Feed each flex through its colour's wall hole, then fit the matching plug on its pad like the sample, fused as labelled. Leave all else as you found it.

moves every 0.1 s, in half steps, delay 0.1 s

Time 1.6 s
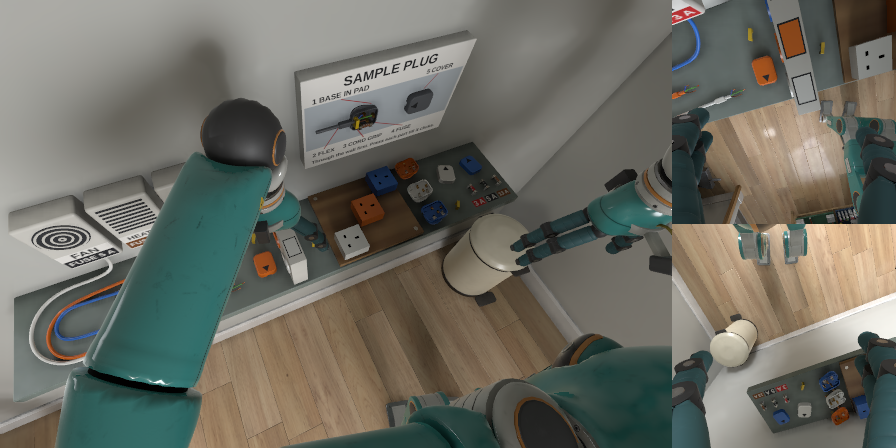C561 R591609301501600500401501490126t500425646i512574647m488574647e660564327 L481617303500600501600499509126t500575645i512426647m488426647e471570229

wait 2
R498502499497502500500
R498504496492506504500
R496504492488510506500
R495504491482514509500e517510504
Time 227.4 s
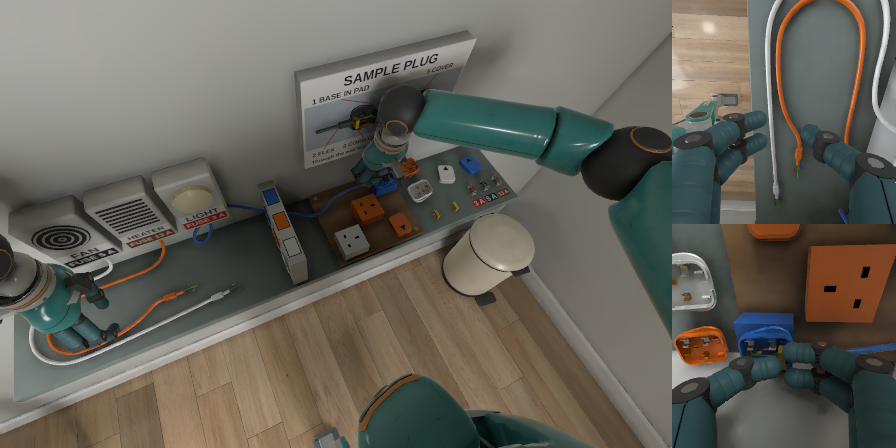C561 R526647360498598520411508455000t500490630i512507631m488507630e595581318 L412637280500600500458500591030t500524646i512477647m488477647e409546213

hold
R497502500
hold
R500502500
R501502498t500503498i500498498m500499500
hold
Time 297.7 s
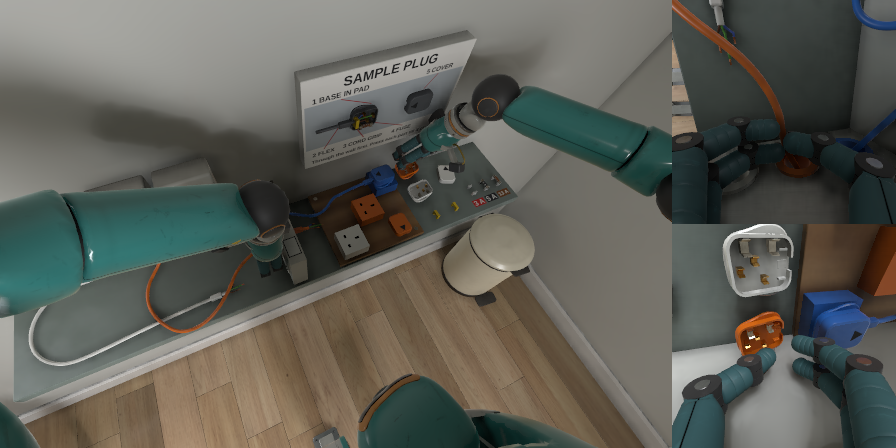C561 R544646371461590518418474450014t500484645i512515646m488515646e624587312 L471647317484597521468475591000t500508630i512489629m488494632e439549258

R500510500
R500504500
R508500503
R517500508
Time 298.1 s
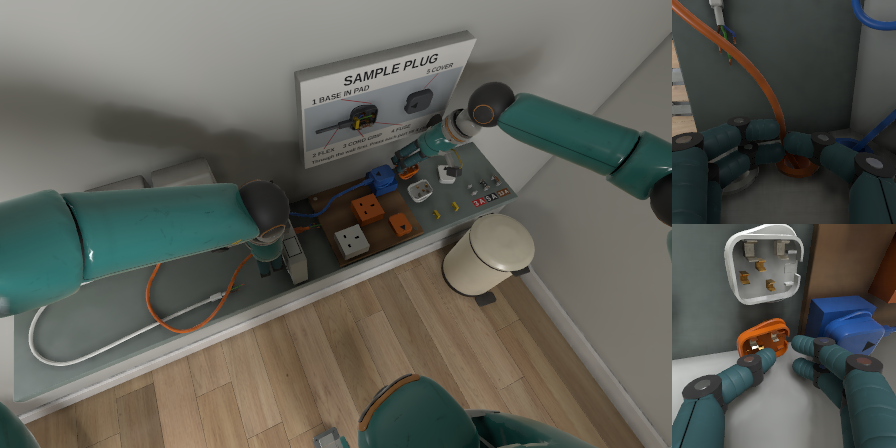C561 R544648371461590518418474450013t500484645i512515646m488515646e623587312 L471647317484597521468475591000t500508630i512489629m488494632e439549258

R523500510
R523500510
R521500509
R519498508
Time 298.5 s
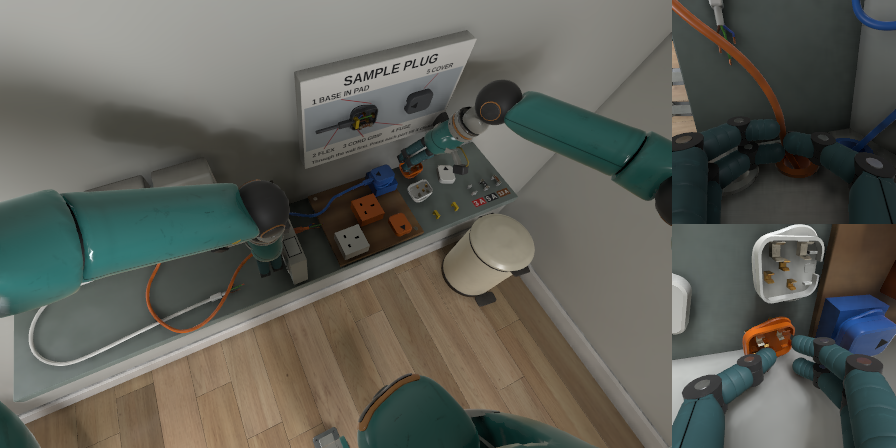C561 R548648373461590518418474450013t500484645i512515646m488515646e625587311 L471647317484597521468475591000t500508630i512489629m488494632e439549258

R512490504
R504480501500500497500t500495500i500505500m500505500
R502480494503504487500t500487500i500513500m500513500
R503486490505506474500t500479500i500520500m500520500
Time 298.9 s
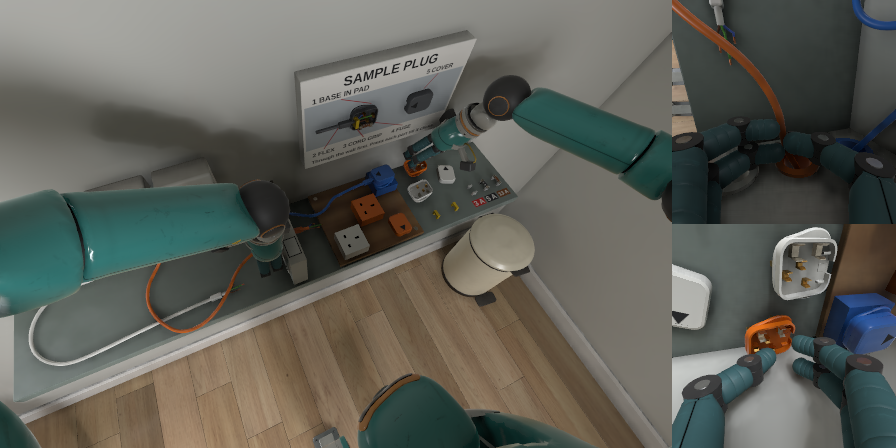C561 R550646374461590518417474450015t500484645i512515646m488516646e626586311 L471647317484597521468475591000t500508630i512489629m488494632e439549258

R503492490509506466500t500483500i500517500
R503496492509506466500
R504500498509508466500
R503502505509508466500
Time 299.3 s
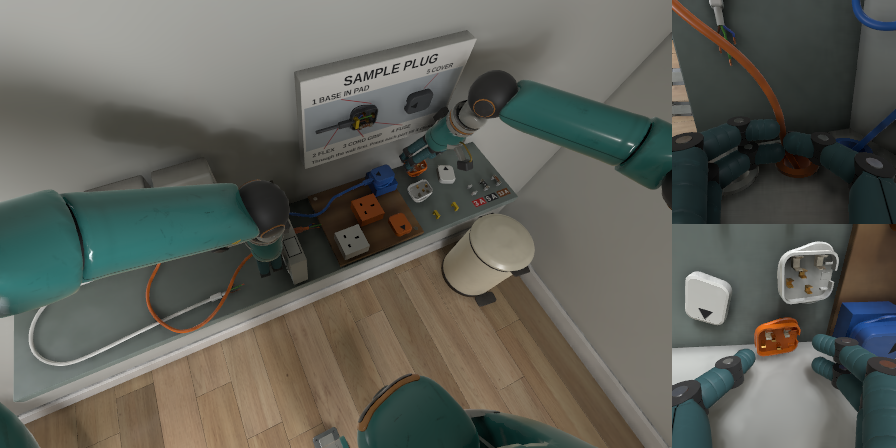C561 R552644372485596525412499453054t500464645i512535647m488535646e620581314 L471647317484597521468475591000t500508630i512489629m488494632e439549258

R501502511507508465500
R499500514508508468500e442488515
R497498510505504481500e461490510
hold
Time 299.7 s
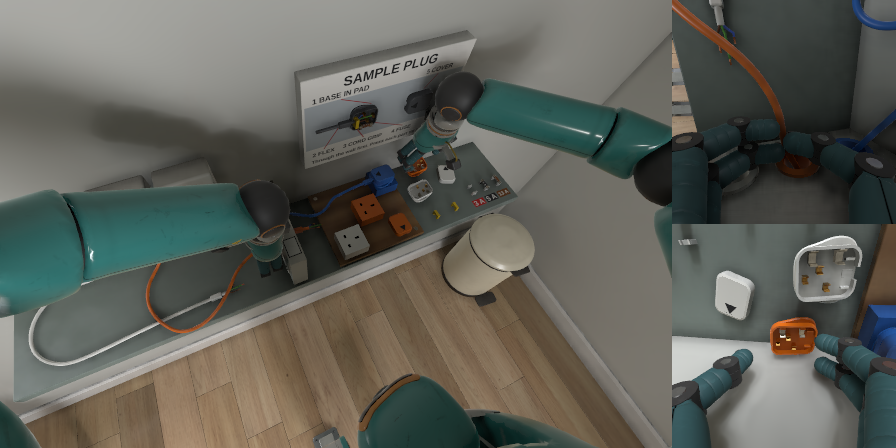C561 R553645374508595530411520459055t500463645i512536646m488536646e611580316 L471647317484597521468475591000t500508630i512489629m488494632e439549258

hold
R501500498500500500500
hold
hold
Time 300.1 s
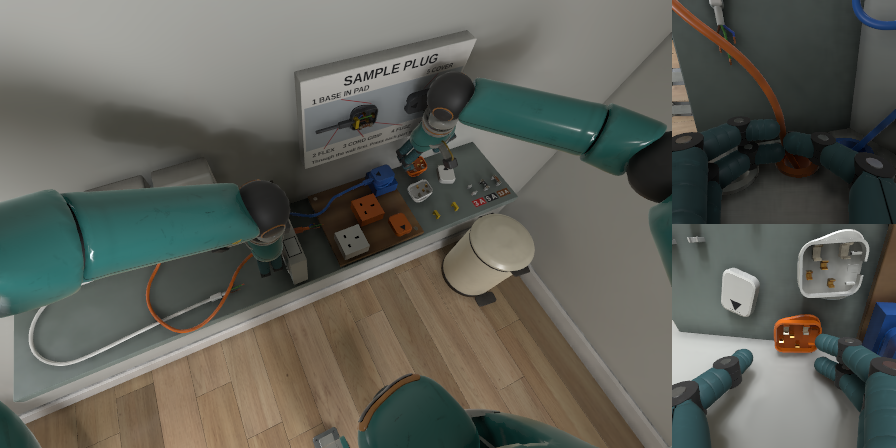C561 R553644375511594531412523459055t500463645i512536646m488536646e610579317 L471647317484597521468475591000t500508630i512489629m488494632e439549258

hold
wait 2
R500498500
hold
hold
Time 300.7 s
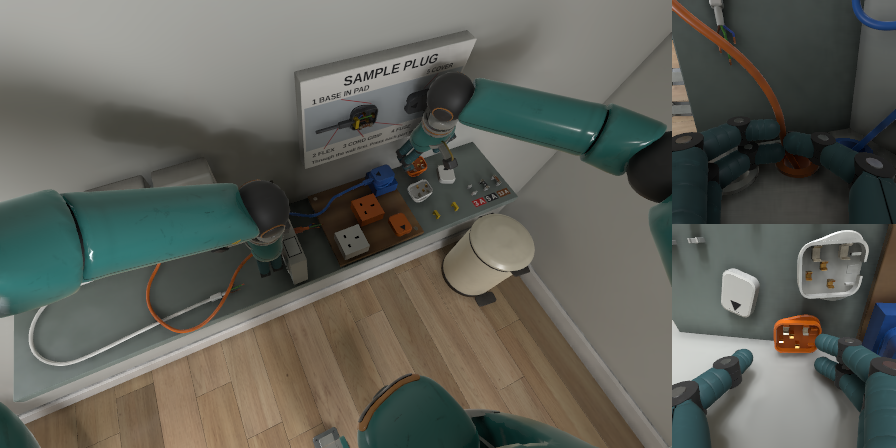C561 R553644375511594531412523459055t500463645i512536646m488536646e610579317 L471647317484597521468475591000t500508630i512489629m488494632e439549258

hold
R494500498499508504500
R489502494501514508500
R492502494501512506500
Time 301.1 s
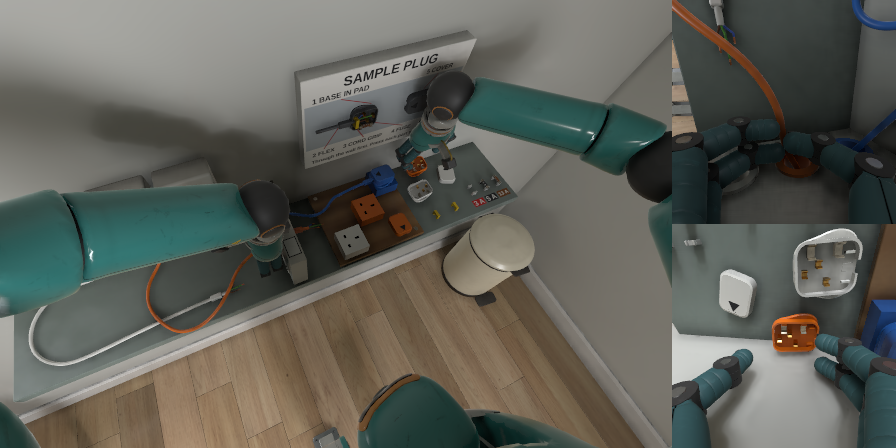C561 R552644374510595530410521463055t500463645i512536646m488536646e610579317 L471647317484597521468475591000t500508630i512489629m488494632e439549258

hold
hold
hold
R499518502
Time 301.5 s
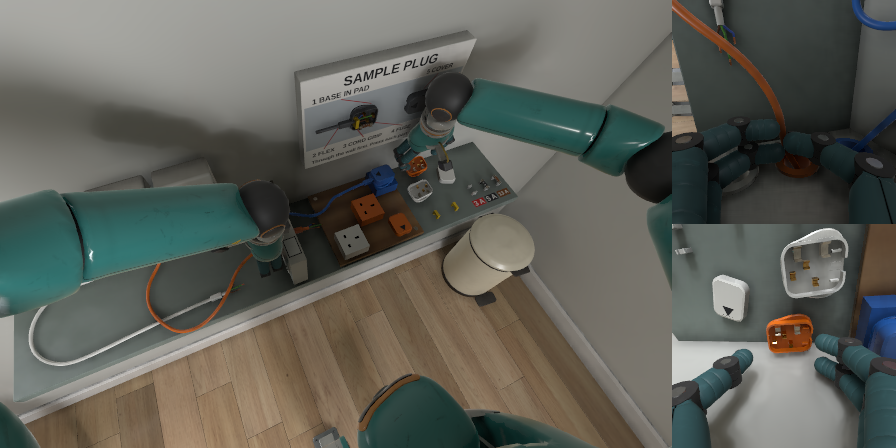C561 R552644374509595530408520466055t500463645i512536646m488536646e610580317 L471647317484597521468475591000t500508630i512489629m488494632e439549258

R499532504
R500536503497500500500
R499526502
R499520502
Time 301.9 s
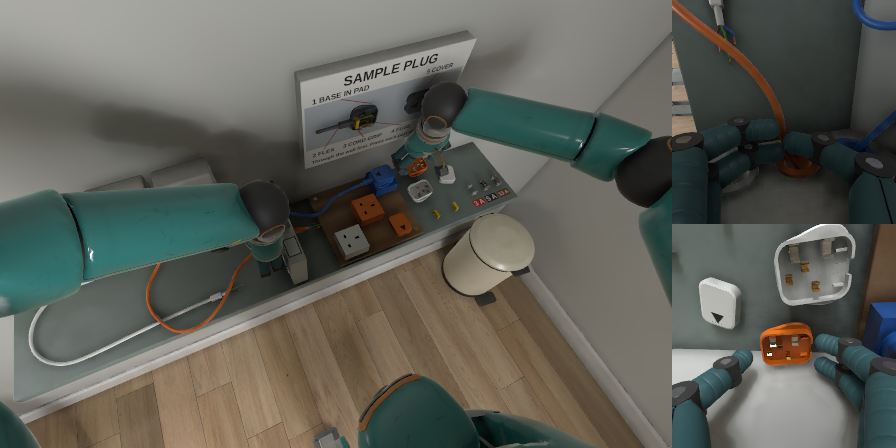C561 R551650374509595529408519466055t500463645i512536646m488536646e609582317 L471647317484597521468475591000t500508630i512489629m488494632e439549258

R500516500
R500510500
R500504500
hold
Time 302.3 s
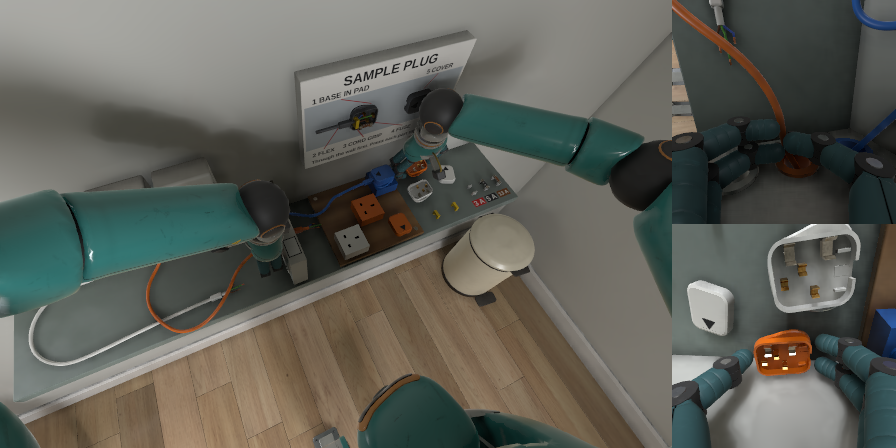C561 R551653374509595529408519466055t500463645i512536646m488536646e608584317 L471647317484597521468475591000t500508630i512489629m488494632e439549258

Rt500504500i500496500m500496500
Rt500505500i500495500m500495500
Rt500505500
Rt500505500i500495500m500495500
Rt500499500i500499500m500495500
Rt500505499i500496499m500496499
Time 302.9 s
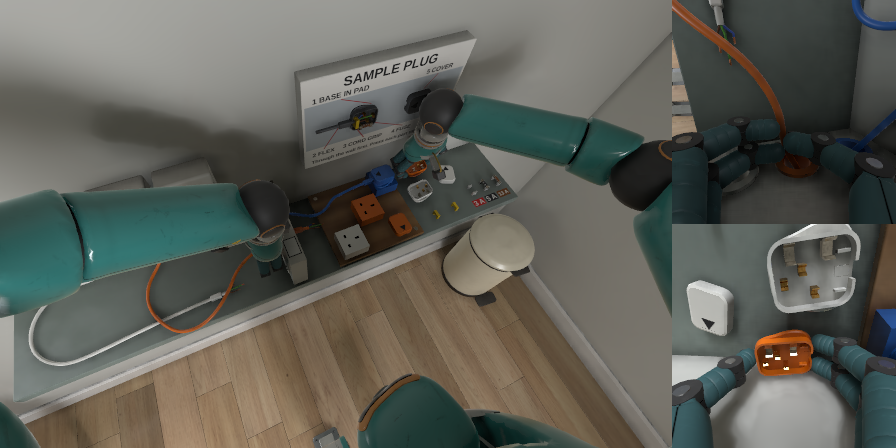C561 R551653374509595529408519466047t500467646i512532647m488531647e608584317 L471647317484597521468475591000t500508630i512489629m488494632e439549258

Rt500516496i500488498m500489498
Rt500527491i500481495m500483495
Rt500528490i500480494m500480494
R500494500t500528490i500478494m500479494
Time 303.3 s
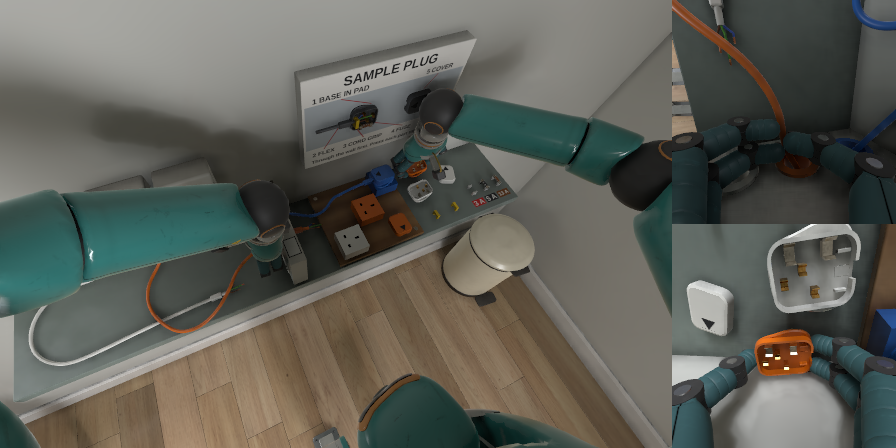C561 R551653374509595529408519466044t500469645i512530646m488530646e608584317 L471647317484597521468475591000t500508630i512489629m488494632e439549258

R500488500t500527491
R500482500
R500478500
R500472500
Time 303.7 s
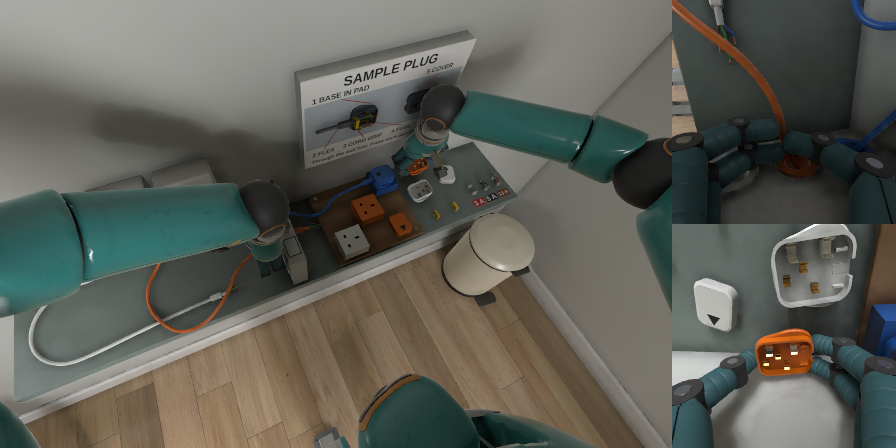C561 R551650374509595529408519466043t500470645i512530646m488530646e608583317 L471647317484597521468475591000t500508630i512489629m488494632e439549258

R500470500
R500480500
hold
hold
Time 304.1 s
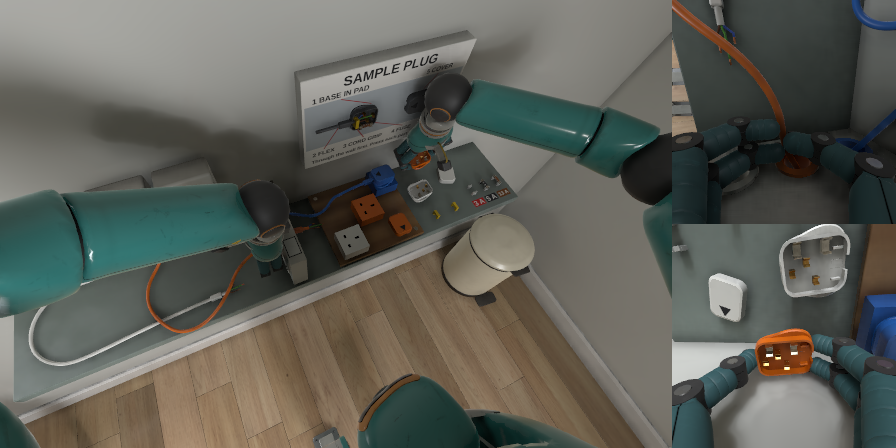C561 R551645374509595530408519466043t500470645i512530646m488530646e609581317 L471647317484597521468475591000t500508630i512489629m488494632e439549258

hold
R495488468498498503500
R488476434494496508500
R475470422493496512500e531480494
R458470424492496514500
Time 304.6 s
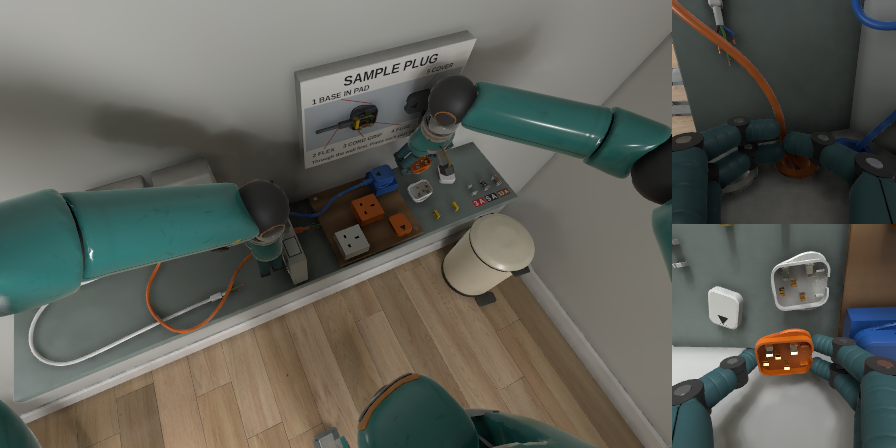C561 R550643367506596528408516464043t500470645i512530646m488530646e613579316 L471647317484597521468475591000t500508630i512489629m488494632e439549258

R440480430492496514500
R427494437492496514500
R419504444492496514500
R419510451492496514500
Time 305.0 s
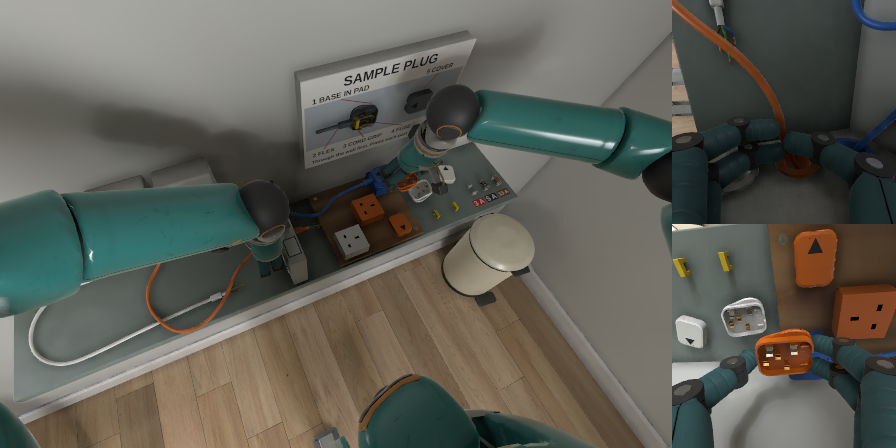C561 R536639350494597522408503460043t500470645i512530646m488530646e610579317 L471647317484597521468475591000t500508630i512489629m488494632e439549258

R430514460493496509500
R447514471494498508500
R470506484498498506500
R491502495
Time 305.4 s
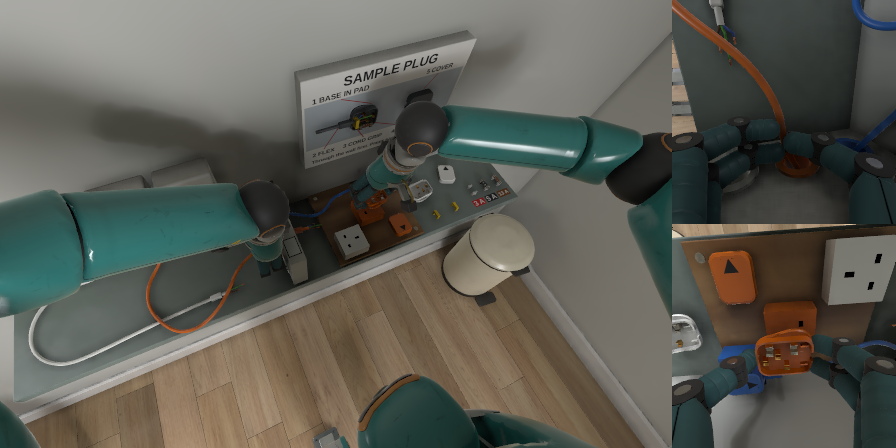C561 R523641343487598518409496458043t500470645i512530646m488530646e604582318 L471647317484597521468475591000t500508630i512489629m488494632e439549258

hold
hold
hold
R502506501
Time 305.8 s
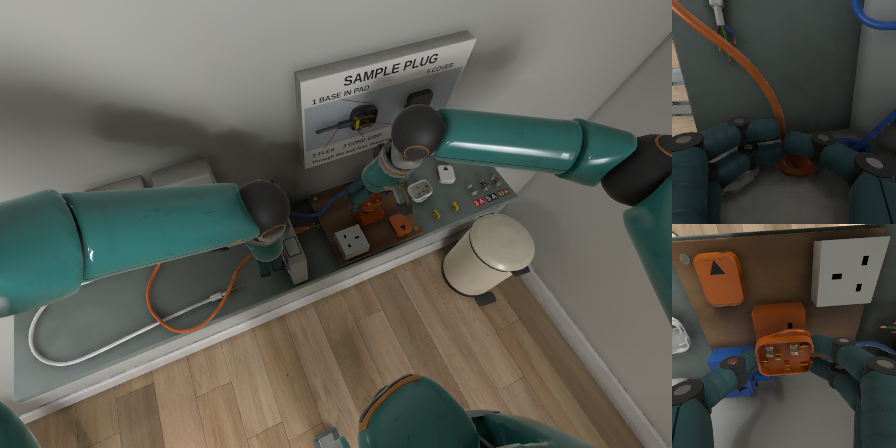C561 R522641342486597518410495458043t500470645i512530646m488530646e604583318 L471647317484597521468475591000t500508630i512489629m488494632e439549258

R500512503
R500514503
R502512501e500498500
R500512500
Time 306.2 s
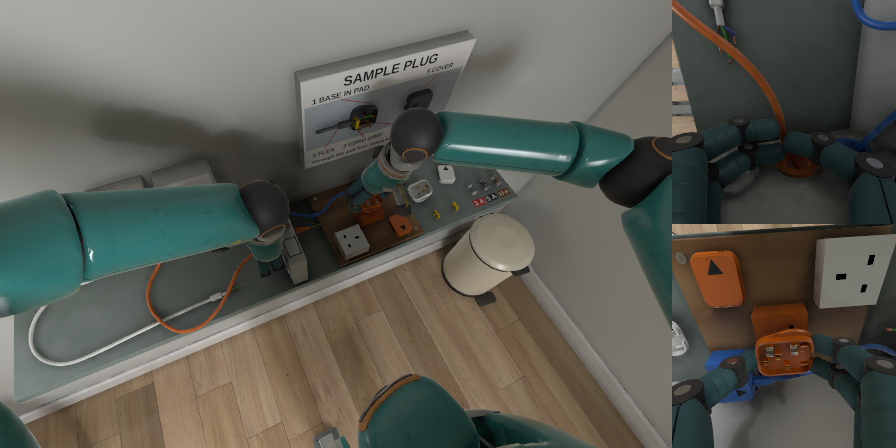C561 R522643342486597517410494458043t500470645i512530646m488530646e604584317 L471647317484597521468475591000t500508630i512489629m488494632e439549258

R500512500
R500516500
R500516500
R500518500
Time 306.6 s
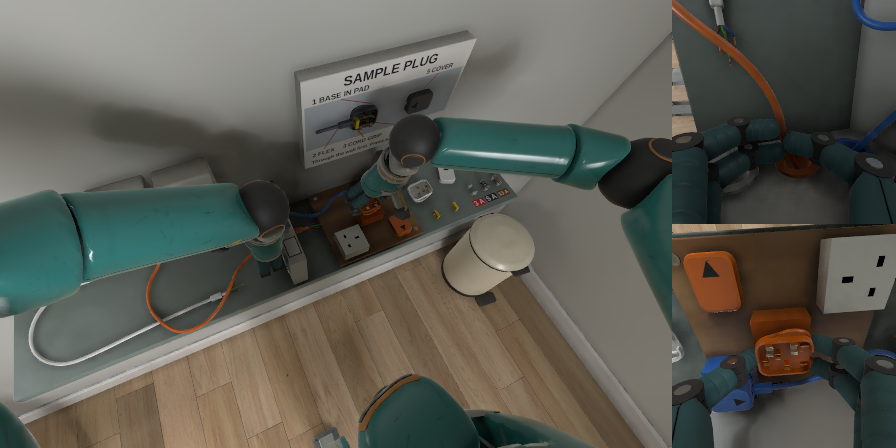C561 R522646342486597517410495458043t500470645i512530646m488530646e603584317 L471647317484597521468475591000t500508630i512489629m488494632e439549258

R500516500
R500510500
hold
hold
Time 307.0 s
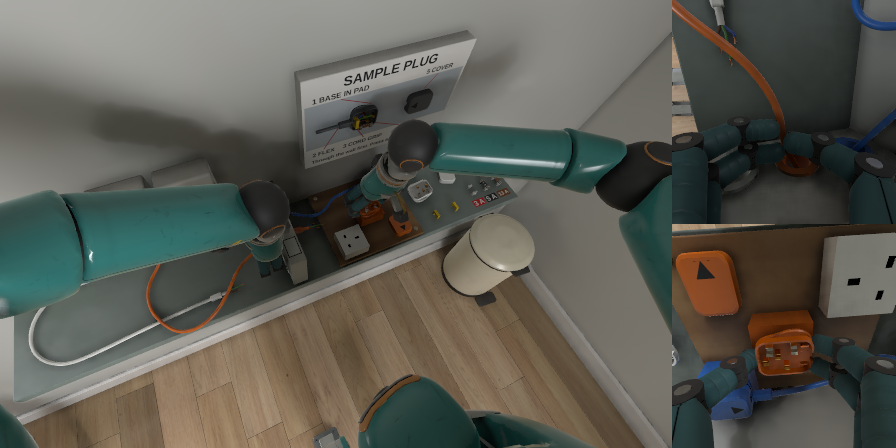C561 R522648342486597518409495458043t500470645i512530646m488530646e603585317 L471647317484596521468475591000t500508630i512489629m488494632e439549258

hold
hold
Rt500520494i500483496m500484496
Rt500507499i500494499m500494499
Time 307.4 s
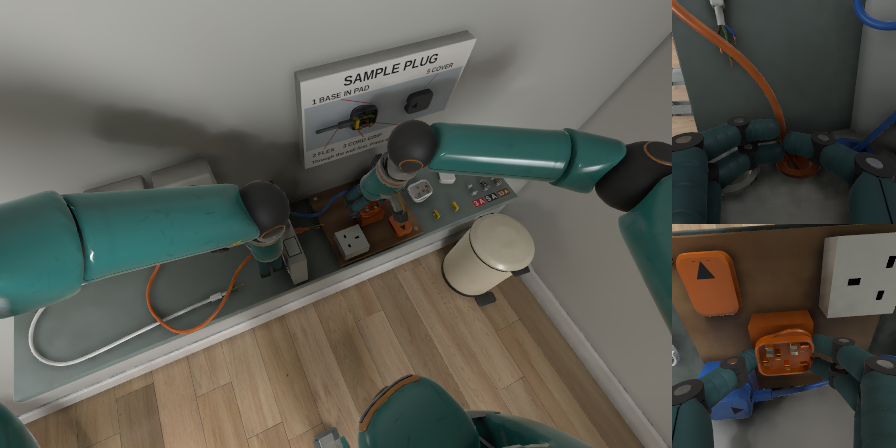C561 R522648342486597518409495458043t500470645i512530646m488530646e603585317 L471648317484597521468475591000t500508630i512489629m488494632e439549258

Rt500499500i500501500m500501500
Rt500498500i500502500m500502500
Rt500497500i500503500m500503500
Rt500497500i500504500m500504500
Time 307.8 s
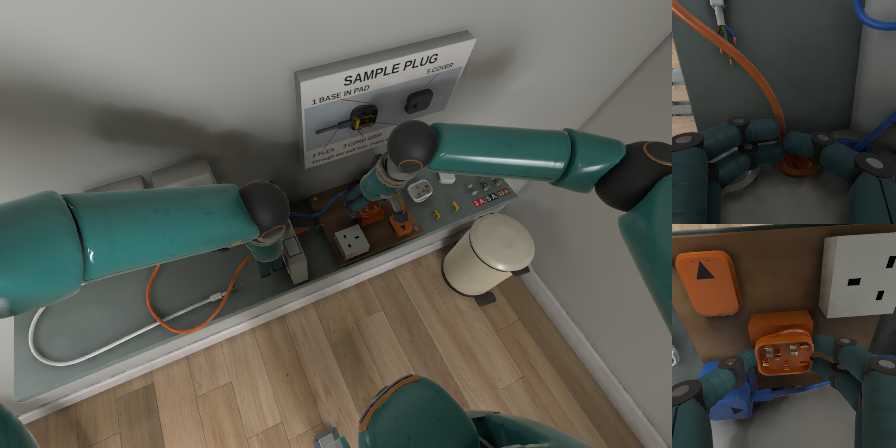C561 R522648342486597518409495458047t500468645i512532646m488532646e603585317 L471648317484597521468475591000t500508630i512489629m488494632e439549258

Rt500498500
Rt500499500m500502500
R500498500
R500488500
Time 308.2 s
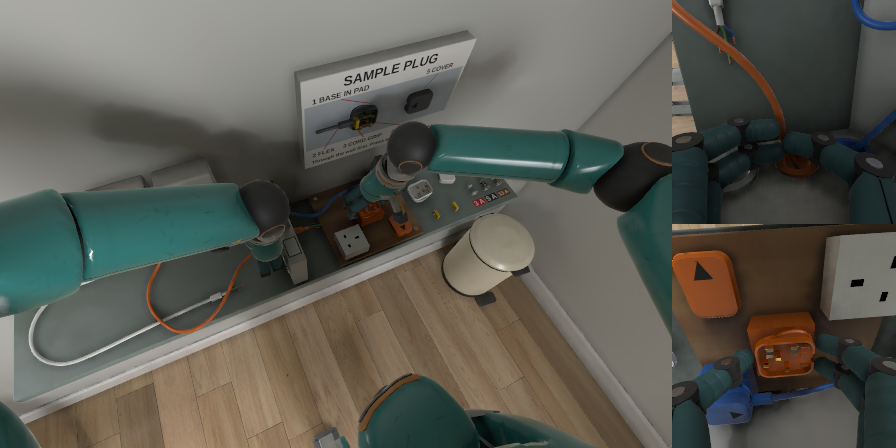C561 R522649342486597518410495458054t500464645i512536646m488535646e603586317 L471647317484596521468475591000t500508630i512489629m488494632e439549258

R500478500
R500472500
R498472499500498500500t500503501i500496500m500496500
R492476491508488496500t500511501i500488500m500488500
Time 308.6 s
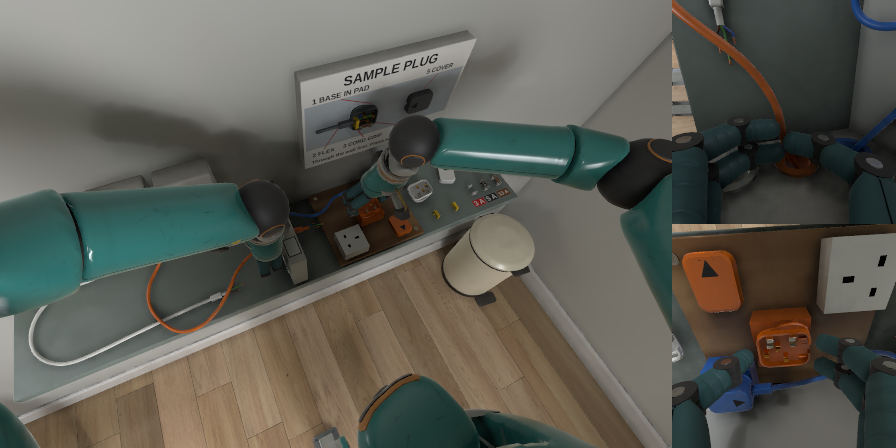C561 R522645342486597518410494458054t500464645i512536646m488535646e604583317 L471647317484596521468475591000t500508630i512489629m488494632e439549258

R485482483516478492500t500511500
R480488477520474490500t500512500i500488500m500488500
R480490477521472489500t500505500i500496500m500497500
R482494478521472489500t500507498i500495499m500495499
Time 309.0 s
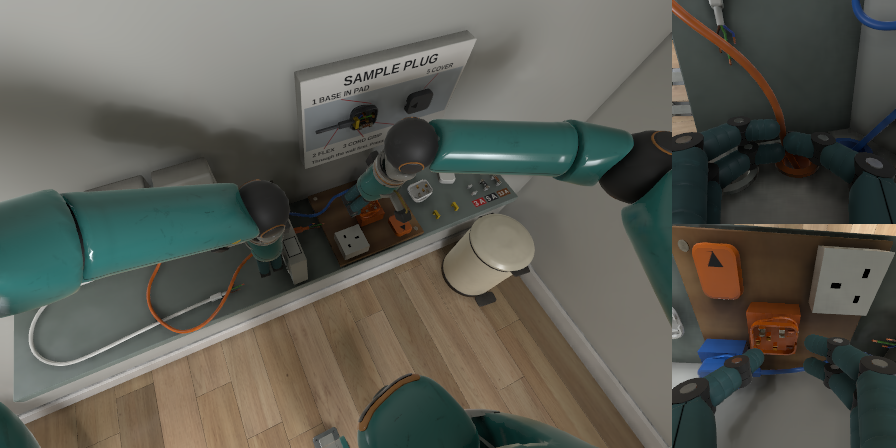C561 R519641339487596525416503446033t500474645i512525646m488524646e601581318 L471647317484597521468475591000t500508630i512489629m488494632e439549258

R482494478521472489500t500503500i500497500m500497500
R482496478521472489500t500504500i500496500m500495500
R482498478520472490500i500496501
R482498478520472490500t500504499i500497499m500497499
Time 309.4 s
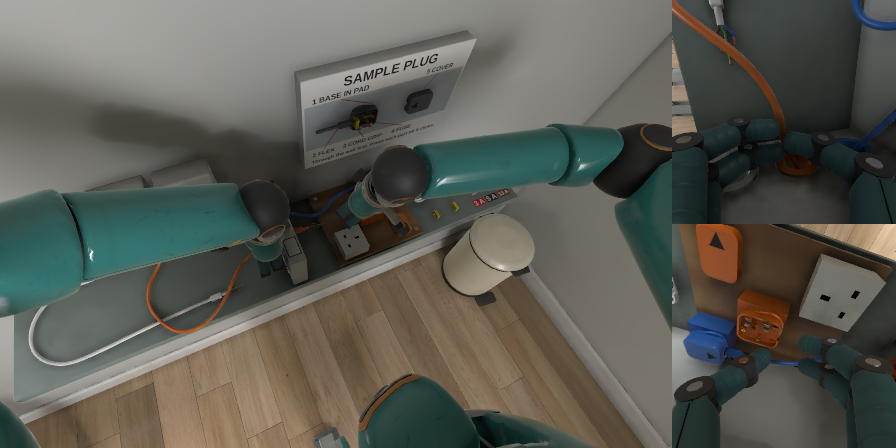C561 R515640334488591540432522430022t500480645i512520646m488519646e596579318 L471647317484597521468475591000t500508630i512489629m488494632e439549258

R483498479521474489500t500514494i500489496m500489496
R483500479521472489500t500504499i500496499m500497499
R482502478520472490500t500510497i500491498m500492498
R485502478520472490500t500492503i500504502m500505502
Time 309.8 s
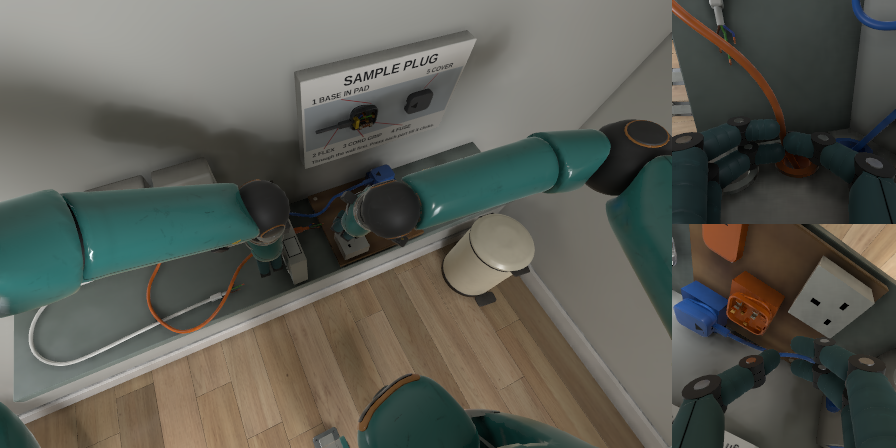C561 R511639331486585550448536423006t500489642i512513644m488512644e592578318 L471647317484597521468475591000t500508630i512489629m488494632e439549258

R485500478520472490500t500493503m500505502
R483500479521474489500i500506502
R483502479521474489500e471490498
R482504478519472489500
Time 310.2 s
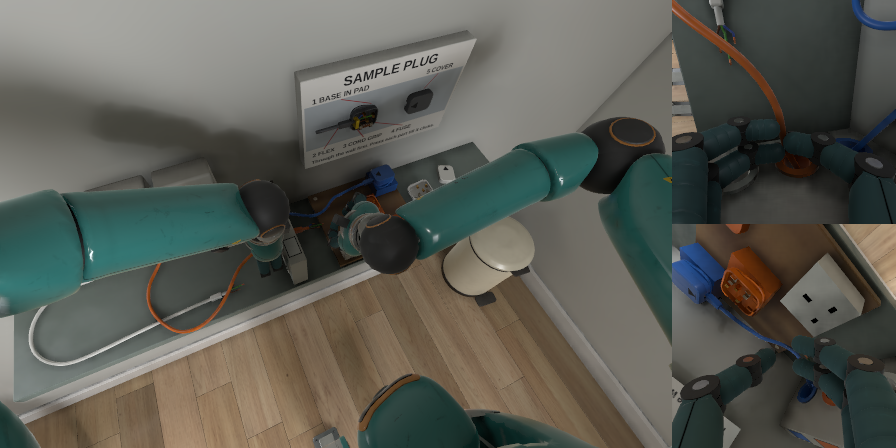C561 R508639326481578560467552421016t500483645i512516646m488516646e587577318 L471647317484597521468475591000t500508630i512489629m488494632e439549258

R482502478520472490500
R483502476521472489500
R483502479521474489500
R482502478520472490500
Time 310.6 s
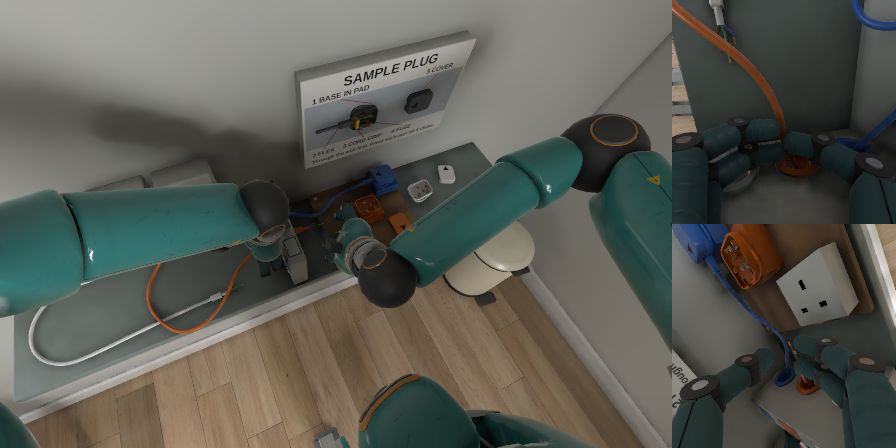C561 R504640321474570566488566426017t500482645i512517646m488517646e582576318 L471647317484597521468475591000t500508630i512489629m488494632e439549258

R480502480520472490500
R479504481520472490500
R476508486520474490500
R472518501515480491500
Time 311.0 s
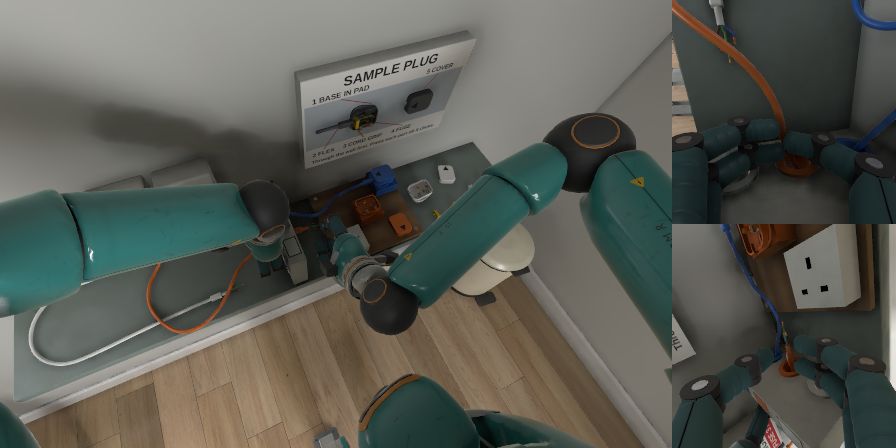C561 R499640317463560571510578439017t500482645i512517646m488517646e575575316 L471647317484597521468475591000t500508630i512489629m488494632e439549258

R472526513509488495500
R482520514504494498500
hold
hold
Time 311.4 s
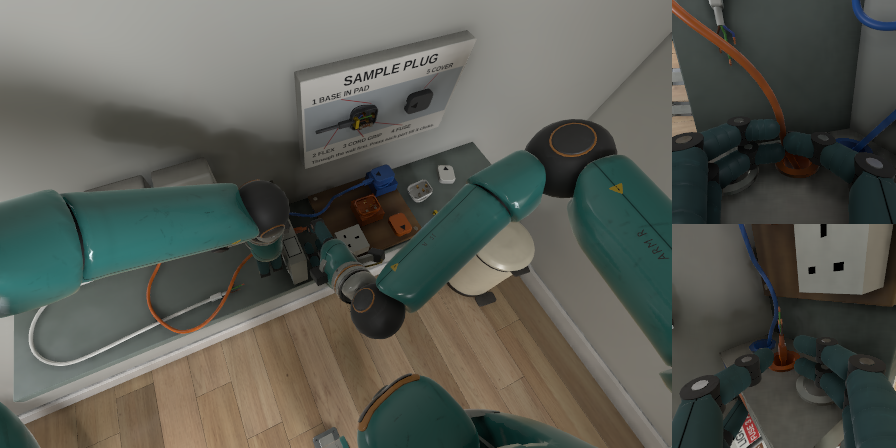C561 R494644319459557571518581445017t500482645i512517646m488517646e572577316 L471647317484597521468475591000t500508630i512489629m488494632e439549258

hold
hold
R494506511
R488514521503500500500
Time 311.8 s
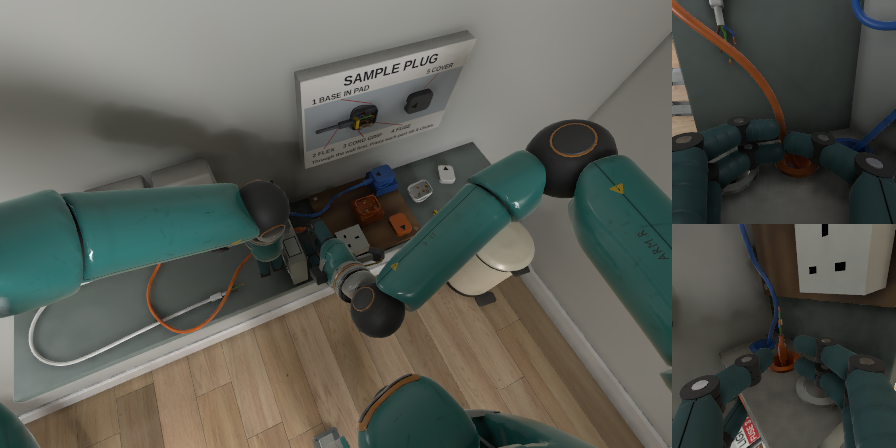C561 R494644319459557571518581444017t500482645i512517646m488517646e573577316 L471647317484597521468475591000t500508630i512489629m488494632e439549258

R487516523
R488514519
R491512518
R493512515 L500500500
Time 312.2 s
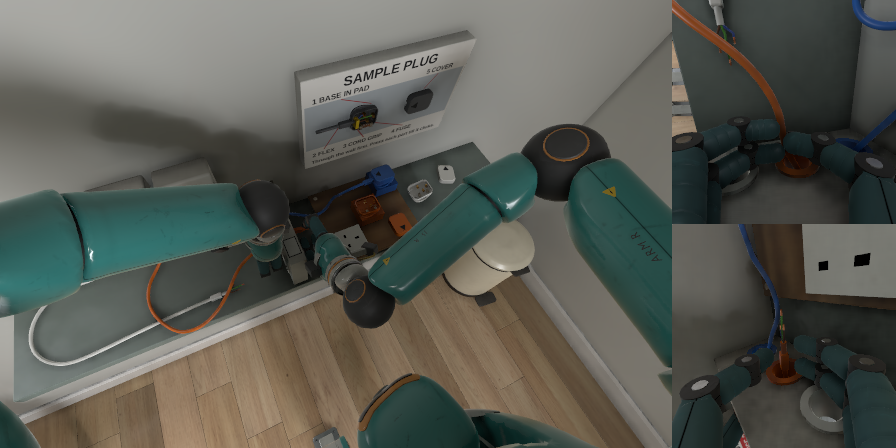C561 R491647323459557572518582446017t500482645i512517646m488517646e572579316 L471647317484597521468475591000t500508630i512489629m488494632e439549258

hold
R499502502
Rt500504500i500496500m500497500
Rt500505500m500496500
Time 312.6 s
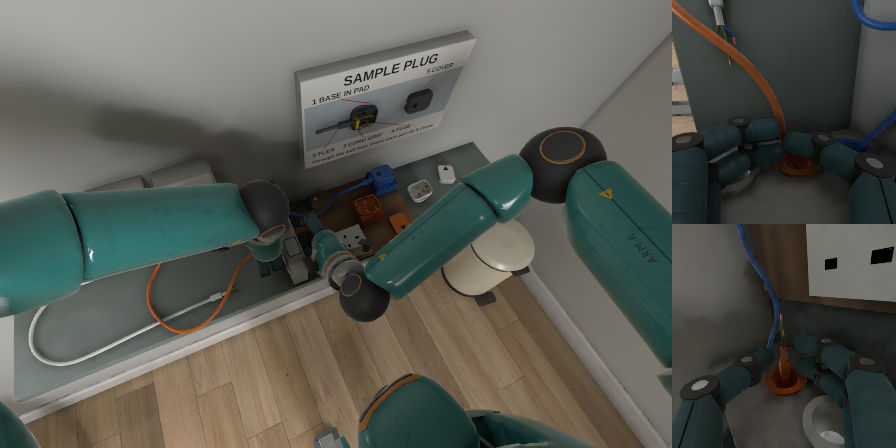C561 R490648325459556572518582446017t500482645i512517646m488517646e572580315 L471647317484597521468475591000t500508630i512489629m488494632e439549258

Rt500505500i500495500m500496500
Rt500505500i500495500m500496500
Rt500505500i500495500m500496500
Rt500505500i500495500m500496500
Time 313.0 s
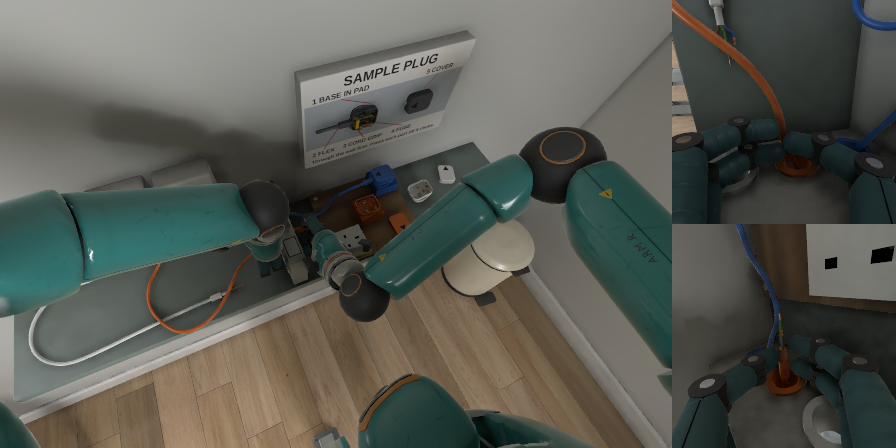C561 R490648325459557572518582446007t500488646i512511647m488512646e572580315 L471647317484597521468475591000t500508630i512489629m488494632e439549258

Rt500501500i500495500m500501500
Ri500495500
Rt500507497i500496498m500495498
Rt500517492i500490495m500487495
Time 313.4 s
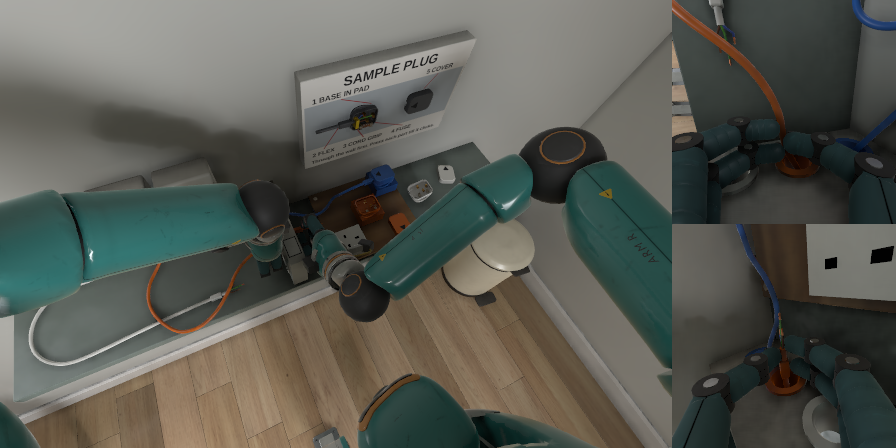C561 R490648325459557572518582446004t500489646i512507647m488513647e572580315 L471647317484597521468475591000t500508630i512489629m488494632e439549258

Rt500524486i500485491m500481492
Rt500522488
Rt500521488i500484492
Rt500514492i500488494
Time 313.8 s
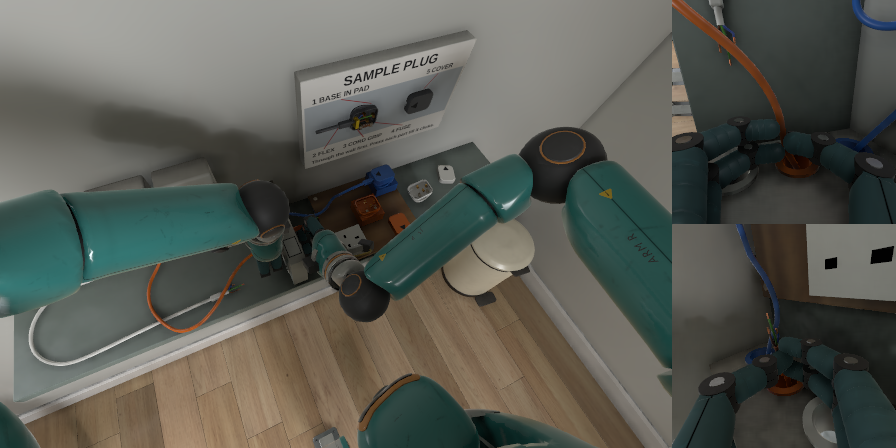C561 R490648325459557572518582446000t500500641i512503644m488504644e572579315 L471647317484597521468475591000t500508630i512489629m488494632e439549258

Rt500514492i500487494m500488495
Rt500515491i500486493m500488494
Rm500487494
Rt500516490i500485492m500486493
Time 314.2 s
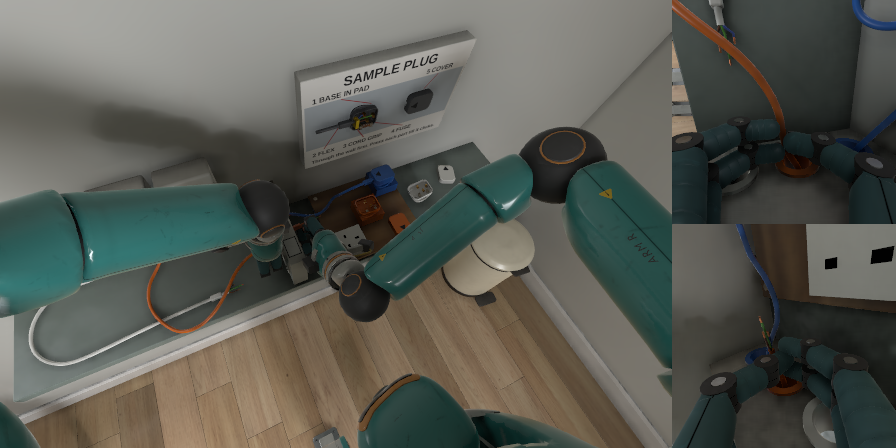C561 R490648325459557572518582446000t500500641i512503644m488504644e572579315 L471647317484597521468475591000t500508630i512489630m488494632e439549258

hold
Rt500514492i500487494m500488494
Rt500507496i500492497m500494497
Rt500505497i500494498m500496498
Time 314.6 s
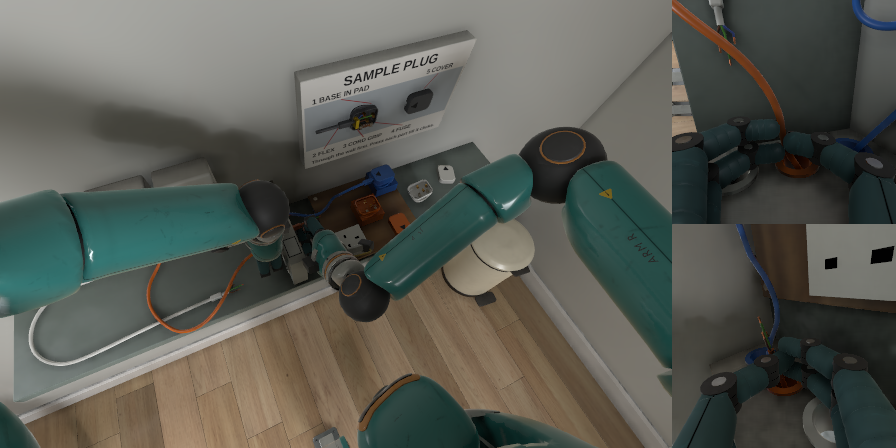C561 R490648325459557572518582446000t500500642i512503645m488504644e572579315 L471647317484597521468475591000t500508630i512489630m488494632e439549258

Rt500496500i500502500m500502500
Rt500486502i500511501m500510502
Rt500482503i500514502m500513502
Rm500512502
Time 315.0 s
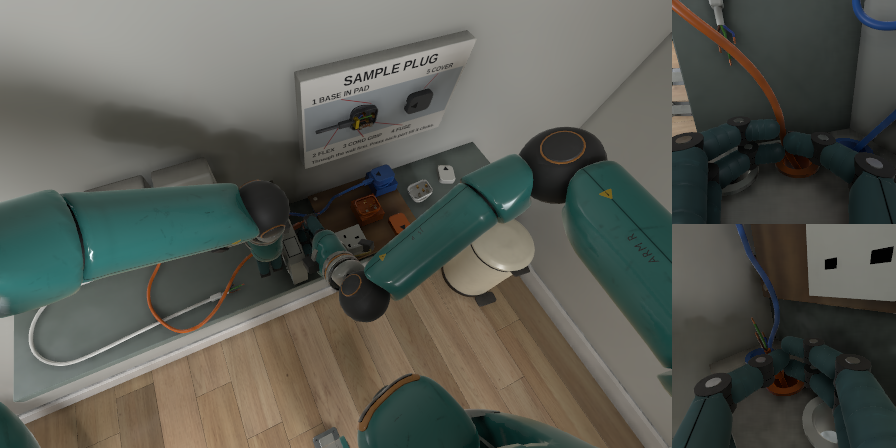C561 R490648325459557572518582446005t500489643i512511646m488511646e572580315 L471647317484597521468475591000t500508630i512489630m488494632e439549258

Rt500489502m500507501
Rt500493501
Rt500495502i500501500
R504496495t500498501m500499500
